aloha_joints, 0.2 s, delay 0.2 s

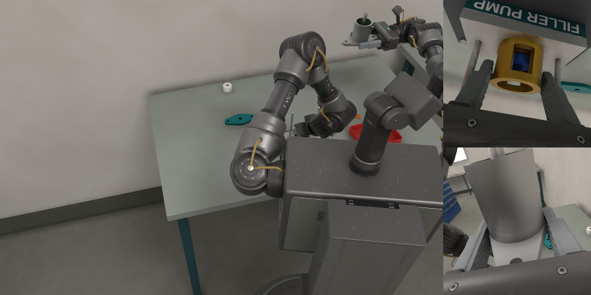R joints 94 10 -92 23 -25 98 -112, 680 -61 356, -34 94 0, 94 34 0, 58. L joints 117 -14 -132 121 -70 -20 62, 505 94 78, 60 22 -77, -35 94 0, 56. Torso joints 682. Base. Camera -578 223 1172, 66 11 -74, 12 -99 -4
[2.036, -0.250, -2.310, 2.109, -1.226, -0.351, 1.076, 0.51, 1.640, 0.167, -1.609, 0.394, -0.437, 1.709, -1.959, 0.53, 0.682, 0.000, 0.000, 0.000]

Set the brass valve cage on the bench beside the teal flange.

[2.202, -0.188, -2.211, 2.165, -1.219, -0.221, 1.021, 0.42, 1.642, 0.181, -1.600, 0.423, -0.459, 1.692, -1.978, 0.44, 0.683, 0.000, 0.000, 0.000]
